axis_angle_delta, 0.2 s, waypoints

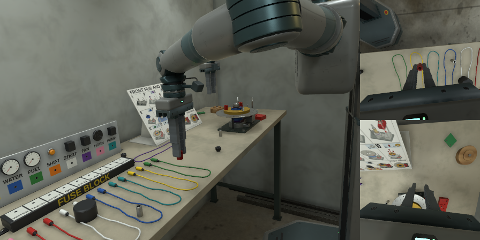R 578 -307 184, 0 0 -100, -38 -92 0, 28. L 445 458 123, 1 1 -100, 13 99 1, 18. Base. Camera 130 1095 394, 42 -88 -24, -91 -41 -9

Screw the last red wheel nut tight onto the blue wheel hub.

right position: 0.0 0.0 0.0; rotation: 0.93 0.23 -0.27 0.1
left position: -1.3 -11.4 0.7; rotation: -0.54 0.42 0.73 0.9; gripper: 0.0
base: 0.0 -0.1 0.0
